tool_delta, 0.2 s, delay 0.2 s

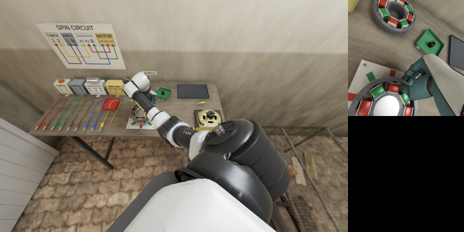R -175 628 574, -13 94 -31, 26 33 91, 3, tips 15 38 124, 18 56 125, 3 56 124, -12 49 119, -27 53 110. Base. Head -49 52. Camera 685, 0 79 61, 100 0 0

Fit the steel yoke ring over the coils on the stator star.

R499503508499500500497t502537479i502479491m501490496r500499500l500499500 B500500500
